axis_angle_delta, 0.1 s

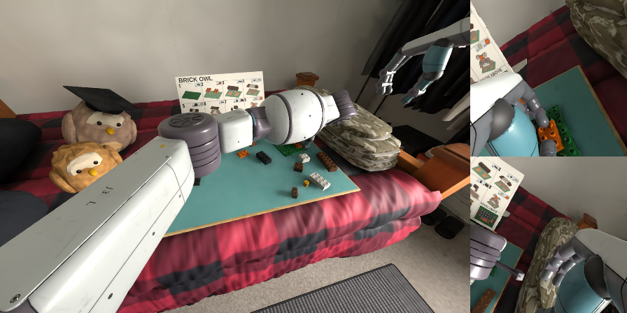R 634 -535 314, 0 0 -100, 100 0 0, 45, tips 22 25 153, 34 90 155, 10 91 154. L 780 -384 41, 0 0 -100, -97 -24 0, 10, tips 24 -35 133, 26 -78 134, 9 -54 92. Camera 263 -13 479, 73 -12 -68, -16 -99 0

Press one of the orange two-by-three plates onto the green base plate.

right position: 0.0 0.0 0.0; gripper: 4.5; thumb: 0.0 0.0 0.0; index: 0.0 0.0 0.0; middle: 0.0 0.0 0.0
left position: 0.0 0.0 -0.7; rotation: -0.22 -0.82 -0.54 0.1; gripper: 1.0; thumb: 0.0 -0.1 0.1; index: 0.0 -0.3 0.1; middle: -0.1 0.0 0.1
